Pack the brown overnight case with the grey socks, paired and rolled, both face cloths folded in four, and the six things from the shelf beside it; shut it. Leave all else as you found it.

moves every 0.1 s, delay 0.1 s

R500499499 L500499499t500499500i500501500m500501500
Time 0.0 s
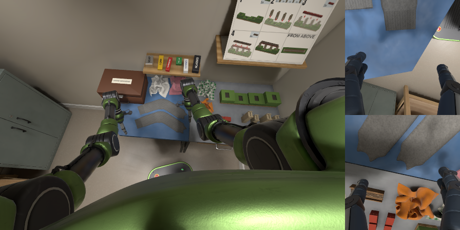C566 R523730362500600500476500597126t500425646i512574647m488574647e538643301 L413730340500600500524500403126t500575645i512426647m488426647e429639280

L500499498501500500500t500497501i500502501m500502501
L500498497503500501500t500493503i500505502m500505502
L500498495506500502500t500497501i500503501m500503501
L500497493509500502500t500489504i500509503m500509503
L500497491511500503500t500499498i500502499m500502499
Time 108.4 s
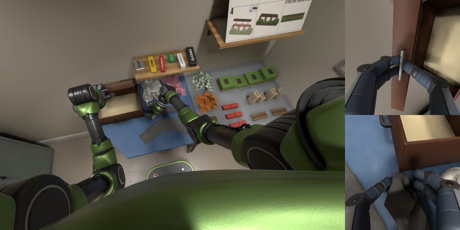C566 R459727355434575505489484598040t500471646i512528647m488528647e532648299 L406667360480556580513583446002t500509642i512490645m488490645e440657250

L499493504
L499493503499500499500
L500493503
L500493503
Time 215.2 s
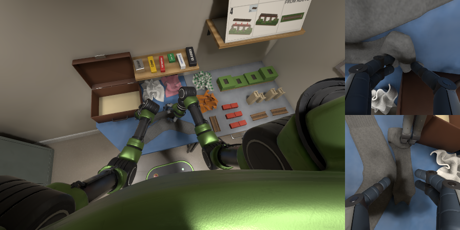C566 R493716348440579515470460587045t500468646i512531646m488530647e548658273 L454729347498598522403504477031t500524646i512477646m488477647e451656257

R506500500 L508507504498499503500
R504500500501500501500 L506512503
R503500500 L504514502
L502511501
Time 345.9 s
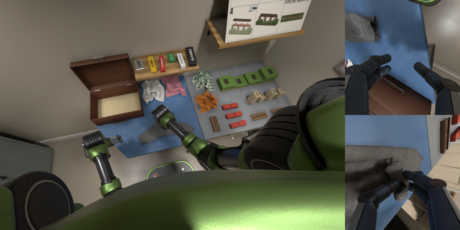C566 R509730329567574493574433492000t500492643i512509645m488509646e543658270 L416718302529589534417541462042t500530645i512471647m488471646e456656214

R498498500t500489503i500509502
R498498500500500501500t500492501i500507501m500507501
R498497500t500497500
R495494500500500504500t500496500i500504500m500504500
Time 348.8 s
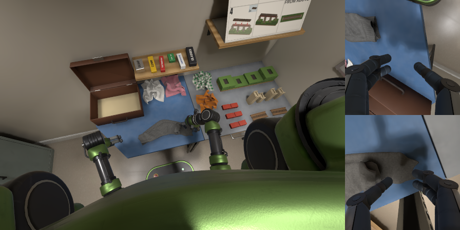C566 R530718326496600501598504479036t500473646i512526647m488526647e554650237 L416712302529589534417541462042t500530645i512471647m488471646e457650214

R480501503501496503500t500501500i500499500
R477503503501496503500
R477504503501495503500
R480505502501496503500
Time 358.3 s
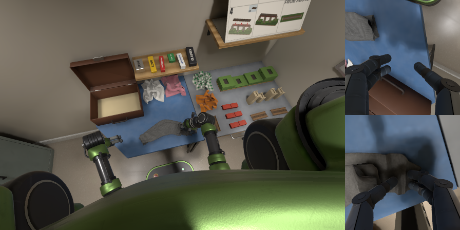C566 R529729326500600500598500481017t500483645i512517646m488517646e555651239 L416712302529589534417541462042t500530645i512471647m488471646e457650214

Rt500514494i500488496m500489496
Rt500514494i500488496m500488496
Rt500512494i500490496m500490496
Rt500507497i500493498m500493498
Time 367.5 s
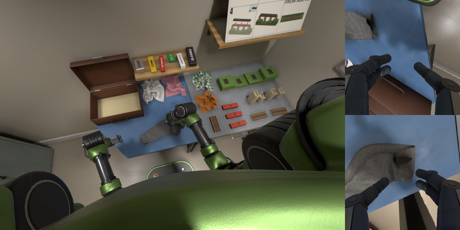C566 R507718329506600499599494488050t500466646i512533647m488533647e557658250 L415718302529589534417541462042t500530645i512471647m488471646e456656215

R518500497503500516500t500498500
R514500497502500512500
R509500498501500507500
hold
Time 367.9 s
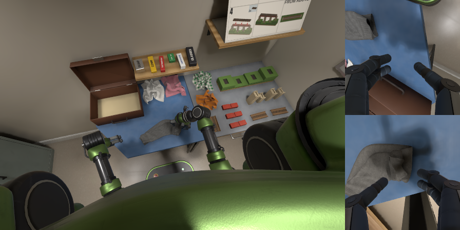C566 R514712328486599502598515487054t500464646i512535647m488535647e557651240 L416712302529589534417541462042t500530645i512471647m488471646e457650214

hold
hold
R500500501501500503500
R501502502501501506500
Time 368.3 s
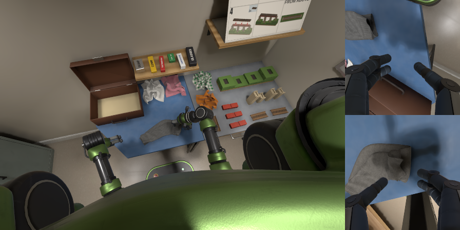C566 R515712327483599502598517487055t500463646i512535647m488535647e556651239 L416712302529589534417541462042t500530645i512471647m488471646e457650214

R502505503502501510500
R502508503502502513500
R501511503502502515500
R501514504503502517500
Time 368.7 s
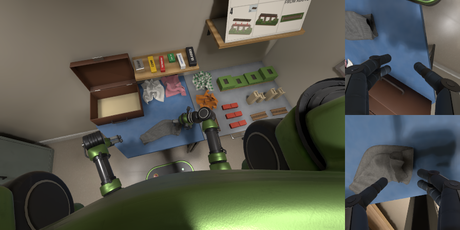C566 R515713328473596504595527487055t500463646i512535647m488535647e555651239 L417712302529589534417541462042t500530645i512471647m488471646e457650214

R501516504503502517500
R501517504503502516500
R499517502502501511500
R497517502
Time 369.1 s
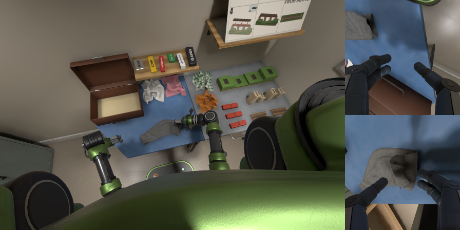C566 R515718330455589508588545486055t500463646i512535647m488535647e552651241 L416712302529589534417541462042t500530645i512471647m488471646e457650214

R495515501
R495513500
R497508499
hold
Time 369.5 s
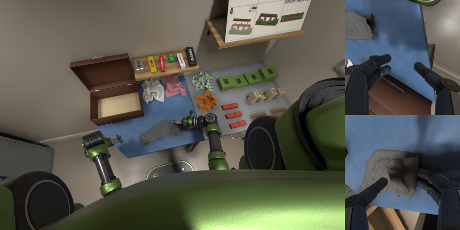C566 R512730332451587508586550486055t500463646i512535647m488535647e551657245 L415718302529589534417541462042t500530645i512471647m488471646e456656215

R500501499
hold
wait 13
R500501499t500502500i500498500m500498500
R501502499t500503500
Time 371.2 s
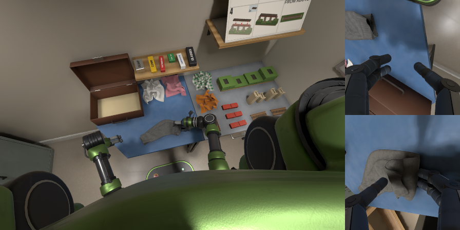C566 R513725331451587509586550486055t500463646i512535647m488535647e552652244 L416712302529589534417541462042t500530645i512471647m488471646e457650214

R501503499t500507499i500495499m500495499
R502502499t500505500i500495500m500495500
R502502499t500505500i500495500m500495500
R502502499t500504500i500495500m500495500
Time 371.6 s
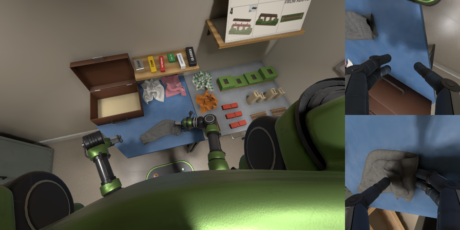C566 R513726330451587509586550486045t500469645i512531647m488531646e552652244 L416712302529589534417541462042t500530645i512471647m488471646e457650214

R502502499t500504500i500495500m500495500
R501502499t500502500i500498500m500499500
R501502499t500505499i500496499m500496499
R501502499t500509498i500494499m500494499
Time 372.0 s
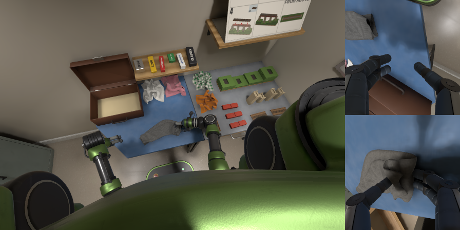C566 R514727330451587509586550486037t500473645i512526647m488527646e552652244 L416712302529589534417541462042t500530645i512471647m488471646e457650214

Ri500493499m500493499
R501501500t500507498i500494499m500494499
Rt500505499i500495499m500495499
Rt500505499i500495499m500496499
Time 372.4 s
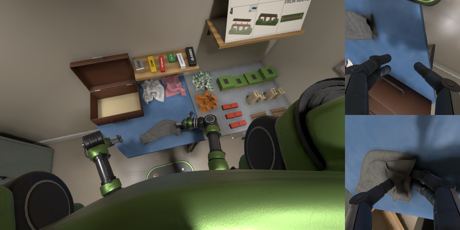C566 R514727330451587509586550486021t500482643i512520645m488520645e552652245 L416712302529589534417541462042t500530645i512471647m488471646e457650214

R500500499499500501500m500496500
Rt500503500i500496500
Rt500503500m500497500
Rt500503500i500497500m500497500
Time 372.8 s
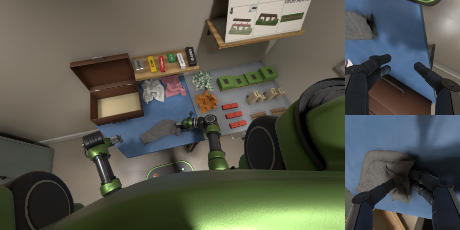C566 R514728330450586508585550486013t500486643i512516645m488516645e552652245 L416712302529589534417541462042t500530645i512471647m488471646e457650214

Rt500504499i500496499m500496499
hold
Ri500496499m500496499
Rt500503499
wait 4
R500498499500499497500
R499496500500499493500
R497494500499499489500
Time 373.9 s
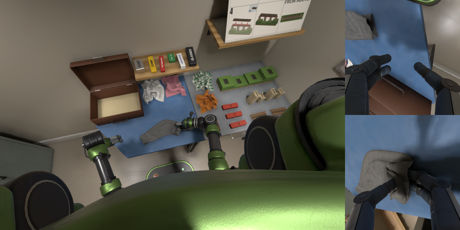C566 R514728330451587508586550486009t500487643i512513645m488513645e552652245 L416712302529589534417541462042t500530645i512471647m488471646e457650214

R496492500498499486500
R495491500498498483500
R495491500498498481500t500503500
R494491500498498480500
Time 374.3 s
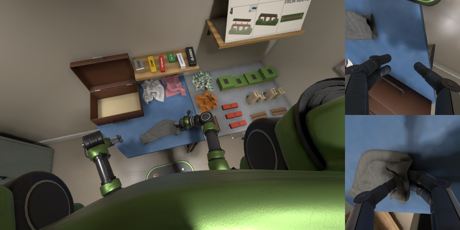C566 R513725330465593505592536486009t500488643i512513645m488513645e554652244 L416712302529589534417541462042t500530645i512471647m488471646e457650214

R494492500498498480500
R493492500498498480500t500504499i500496500m500497500
R492493500498498481500
R491494500498498481500i500496499m500496499
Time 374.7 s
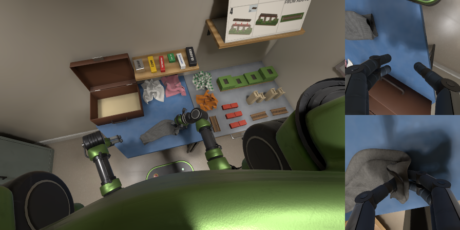C566 R512723330488599502599512488008t500489643i512514645m488514645e557652245 L416712302529589534417541462042t500530645i512471647m488471646e457650214

R491495500498498480500t500504499i500495499m500495499
R490495500498498480500
R490495500498498480500
R489496500498498480500t500505498i500495498m500495498
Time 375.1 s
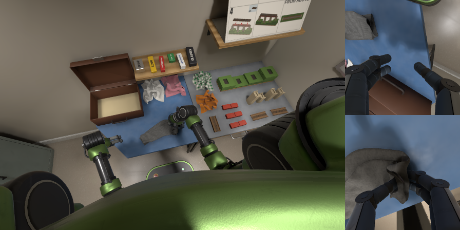C566 R508727331511599500599489491007t500489644i512513646m488513646e556658253 L415718302529589534417541462042t500530645i512471647m488471646e456656215

R489498500498497480500
R489499500499497480500i500494498
R490500500499497480500
R490500500499497480500
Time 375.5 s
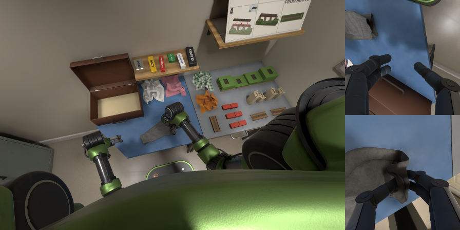C566 R505726332535594498594465495006t500490643i512513646m488513646e552659262 L415718302529589534417541462042t500530645i512471647m488471646e456656215

R489500500499497481500
R489501500500497481500t500504499
R489502500500497481500
R489503500500497480500
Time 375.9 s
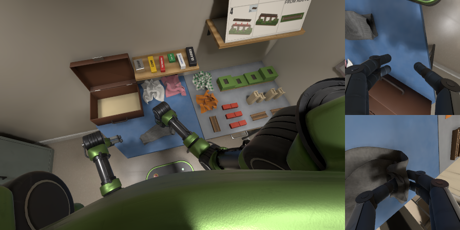C566 R502726332556583499583444498006t500490643i512513646m488513646e544658270 L416718302529589534417541462042t500530645i512471647m488471646e456656214

R488503500500497480500m500495498
R487505500500497481500
R486507500500497483500
R488507499500497486500
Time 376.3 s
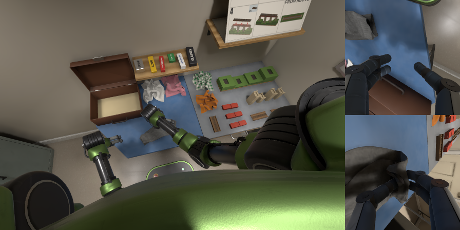C566 R498727332574568502568426501006t500490643i512512646m488513646e533655277 L416718302529589534417541462042t500530645i512471647m488471646e456656214

R491506499500497489500
R495504499
hold
hold
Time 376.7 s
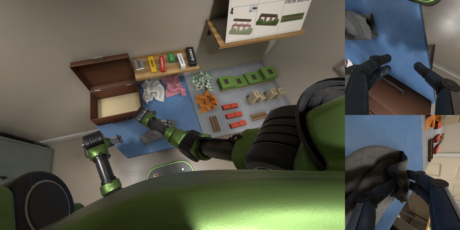C566 R495729332583556504556417503006t500490643i512512646m488513646e523652283 L416718302529589534417541462042t500530645i512471647m488471646e457656214

R501499500501500500500
hold
hold
R500500499
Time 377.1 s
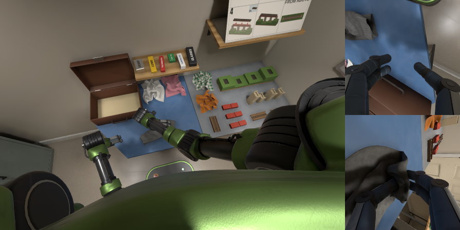C566 R494730332583555505555417502006t500490643i512512646m488513646e522651283 L416718302529589534417541462042t500530645i512471647m488471646e456656214

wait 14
Ri500495498
Rt500502500i500497499m500497499
Rt500495501i500502500m500502500
R500499500499500500500t500492502i500505501m500505501
R499498499t500492501i500505500
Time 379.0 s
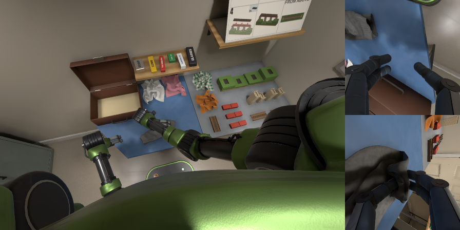C566 R494730332583555505555417502010t500487644i512514647m488514646e522651283 L416718302529589534417541462042t500530645i512471647m488471646e456656214

R498498499t500490501i500507500m500506500
R497498499500500501500t500495501i500504500m500504500
R497498499t500495500i500505500m500506500
R495497499t500497500i500504500
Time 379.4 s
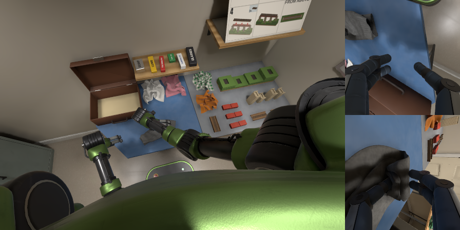C566 R493729332583556504556417503025t500478646i512520647m488520647e522651283 L416718302529589534417541462042t500530645i512471647m488471646e456656214

R489493499500500503500t500495500i500505500m500506500
R484489499500500506500t500497500m500503500
R485485499499500510500t500496500i500505500m500505500
R490483499499500513500t500497500
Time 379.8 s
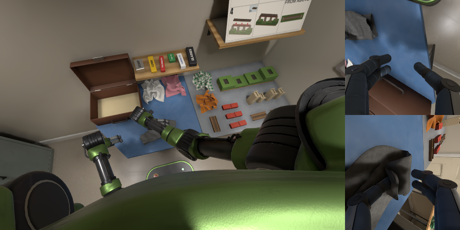C566 R489727332580559504559420503034t500474646i512525647m488525647e521651283 L416718302529589534417541462042t500530645i512471647m488471646e456656214

R497482499499500516500t500496500i500504500m500504500
R502481499499501519500t500497500i500503500m500503500
R505481499499501520500t500497500i500503500
R507482500499500521500t500497500i500503500m500503500
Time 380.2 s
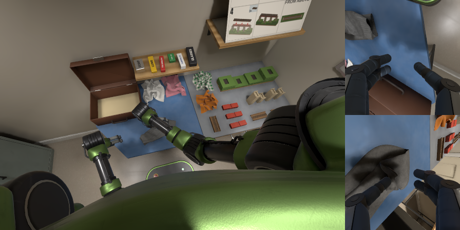C566 R487721332567574503574433504042t500470646i512529647m488529647e529654279 L416718302529589534417541462042t500530645i512471647m488471646e457656214

R507485500499500521500
R508489500499500521500t500497500i500503500m500503500
R508493500499500521500t500498500
R510496499499500521500t500498500i500503500m500503500
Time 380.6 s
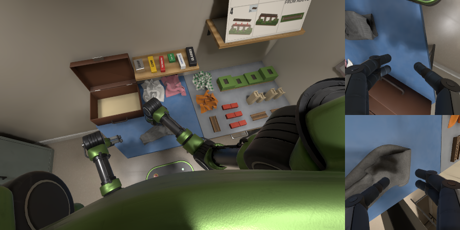C566 R489717332546589502588453505048t500467646i512532647m488532647e539657273 L416718302529589534417541462042t500530645i512471647m488471646e456656214

R513498500499500521500
R516499500499500521500t500498500i500502500m500503500
R519499500499500521500t500498500i500502500
R521499500500500521500t500497500i500503500m500502500
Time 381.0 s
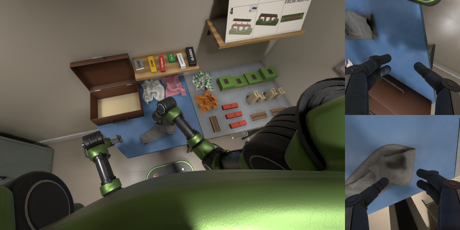C566 R492716332523597500597477505052t500465646i512534647m488534647e548659266 L416718302529589534417541462042t500530645i512471647m488471646e456656214

R524499500500501520500i500502500m500502500
R526500500499501520500t500497500i500502500m500502500
R527500500499500520500t500498500m500502500
R526500500499500519500i500502500m500502500
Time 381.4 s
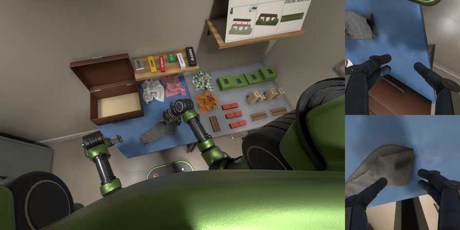C566 R500716333498600499600502505057t500462646i512536647m488536647e554659257 L415718302529589534417541462042t500530645i512471647m488471646e456656215

R522499500500500515500t500499500
R518499500500500511500
R511499500500500507500
hold
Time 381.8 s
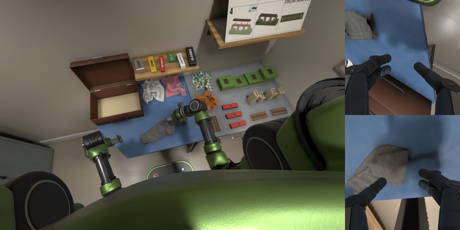C566 R508711332481598499598519504059t500461646i512538647m488538647e555653250 L416712302529589534417541462042t500530645i512471647m488471646e457650214

hold
hold
R495500499500500498500t500501500i500499500m500499500
R490501498501499496500
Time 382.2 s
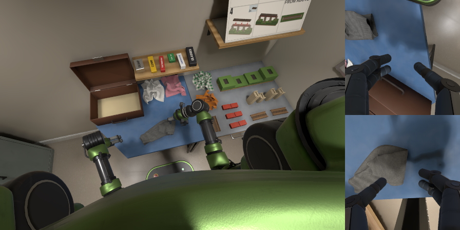C566 R507716333479598499598521505060t500461646i512538647m488538647e554658251 L415718302529589534417541462042t500530645i512471647m488471646e456656215

R483501498501498494500t500504500i500497500m500497500
R479503498501498493500i500497500m500497500
R476505498501497492500
R475507498501497491500t500506499i500495499m500495499
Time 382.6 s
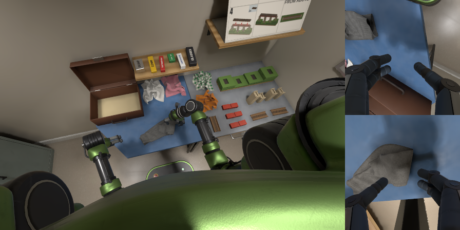C566 R503711332486599499599514506054t500464646i512535647m488535647e556653251 L416712302529589534417541462042t500530645i512471647m488471646e457650214

R476508498501497491500t500501500i500499500m500499500
R477509498501497490500t500504499i500497499m500497499
R479511497501497490500t500503500i500497500m500497500
R481512498501497491500t500502500i500498500m500498500
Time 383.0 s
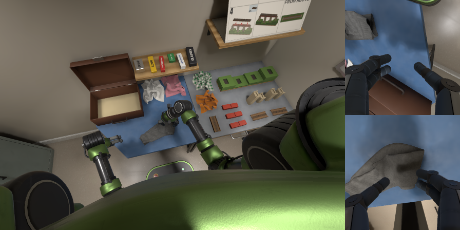C566 R494720332498600500599502511048t500468645i512533646m488533646e554659258 L415718302529589534417541462042t500530645i512471647m488471646e456656215

R484514498501497492500t500505500i500496500m500496500
R486516498501497493500t500499500i500500501m500500501
R489518498501498494500t500503500i500498500m500498500
R491518498501499495500t500501500i500497500m500497500
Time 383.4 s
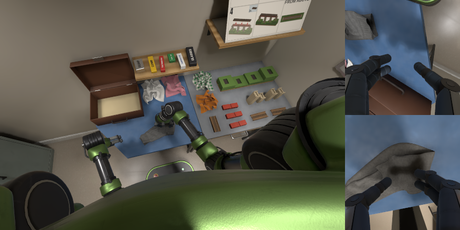C566 R488726332508600501599492514043t500471645i512530647m488530647e551659263 L416718302529589534417541462042t500530645i512471647m488471646e456656214

R493517498501499496500t500503500i500498500m500498500
R495514498t500506499i500495499m500495499
Rt500501500i500499500m500499500
Rt500504499i500496499m500496499
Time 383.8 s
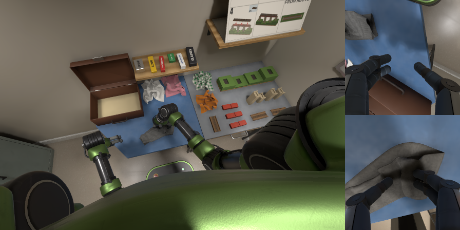C566 R486731331512599502598488515035t500475645i512527646m488527646e549659266 L416718302529589534417541462042t500530645i512471647m488471646e456656214

R501500499500500500500t500503500i500496500m500496500
R501500499t500502500i500497500m500497500
hold
hold
hold
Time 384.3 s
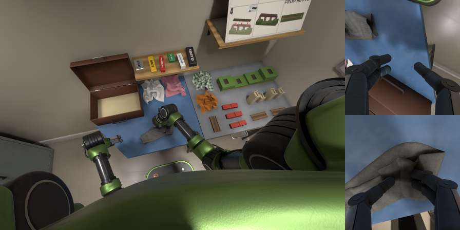C566 R486732331512599502598487515030t500477645i512524646m488524646e548659266 L415718302529589534417541462042t500530645i512471647m488471646e456656215

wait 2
Rt500499500
R501501499m500501500
hold
Ri500501500
hold
Rt500500501
R500500499
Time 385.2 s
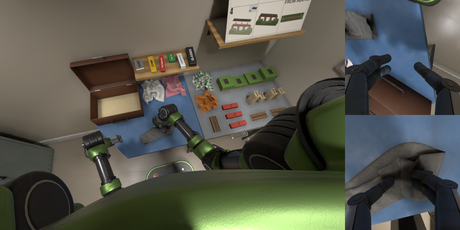C566 R486732331512599502598487515031t500476645i512524646m488524646e548659266 L416718302529589534417541462042t500530645i512471647m488471646e456656215

R500501499
R501501499t500499500
hold
R503500500t500502499
R503500500t500507498i500496499m500496499
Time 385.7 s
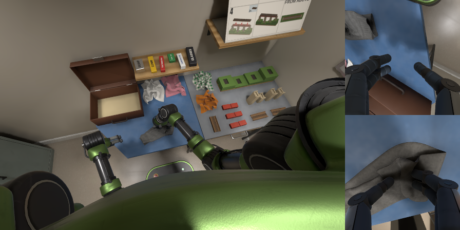C566 R486732331512599502598487515032t500476645i512524646m488524646e548659266 L416718302529589534417541462042t500530645i512471647m488471646e456656215

R504500500t500512496i500492498m500492498
R503501499t500515495i500489497m500489497
R503500499t500512496i500490498m500490498
R503500499t500509497i500492498m500492498
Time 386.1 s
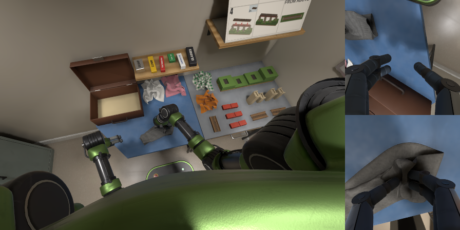C566 R487733332512599502598487515011t500488641i512517644m488516644e549659266 L416718302529589534417541462042t500530645i512471647m488471646e456656215

R503500500t500506499i500494499m500494499
R503501500t500505499i500495499m500495499
R503501500i500495500m500496500
R503501499t500504499i500495499m500495499
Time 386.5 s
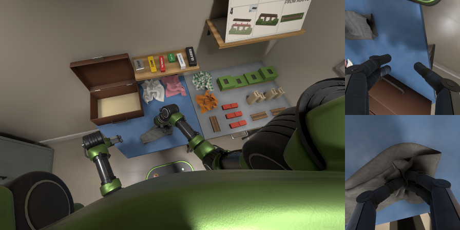C566 R488733332512599502598487515000t500495640i512511643m488510643e549659266 L416718302529589534417541462042t500530645i512471647m488471646e456656215

R503501499t500505499i500494499
R503500499m500495499
R503500500t500506498i500494498
Rt500506498m500495499
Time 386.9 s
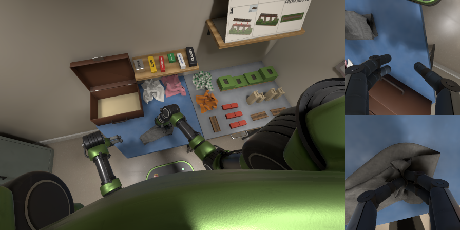C566 R489733332512599502598488515000t500495641i512510644m488509644e549659265 L416718302529589534417541462042t500530645i512471647m488471646e456656215

R501501499t500507498i500493498m500494499
Rt500507497m500494498
Rt500508497i500492498
Ri500492497m500493497
hold
hold
R501501499
Ri500492497
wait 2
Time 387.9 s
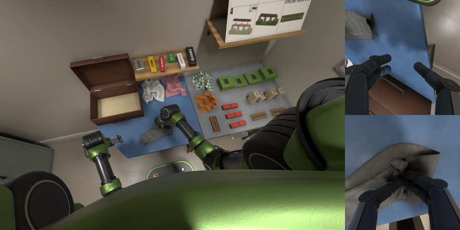C566 R489734332512599502598487515000t500495642i512510645m488509645e549659265 L416718302529589534417541462042t500530645i512471647m488471646e456656215

hold
Rt500509496
hold
hold
Rm500492497
Ri500491496
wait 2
R501498500501500497500
R502495500501500494500
R503492500502500489500
R503489500502500486500
R502488500503500483500
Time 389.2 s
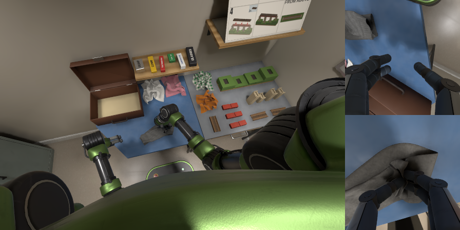C566 R489732332518598503597481515000t500495642i512510645m488509645e548659266 L416718302529589534417541462042t500530645i512471647m488471646e456656215

R501488499503500481500
R500490499503500480500
R500493499503500480500
R499495499503500480500
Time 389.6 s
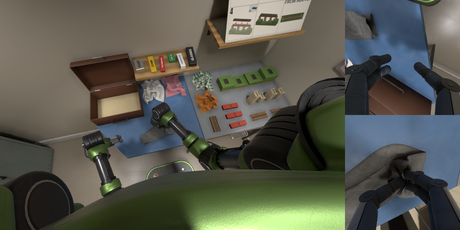C566 R490729332539592506591461514000t500496642i512510645m488509645e544658270 L416718302529589534417541462042t500530645i512471647m488471646e456656214

R499497499503500480500
R498497499503500480500
R497498499503500480500
R497499499503500480500
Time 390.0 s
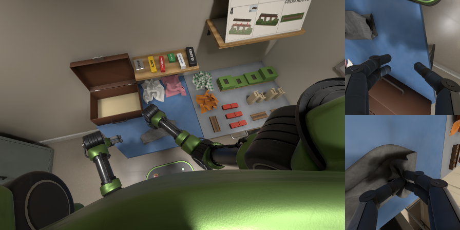C566 R491727332559580509579440512000t500496642i512510645m488509645e536657274 L416718302529589534417541462042t500530645i512471647m488471646e456656214

R496500498503500481500
R495501498503500485500
R493502498502500489500
R491504498501500493500
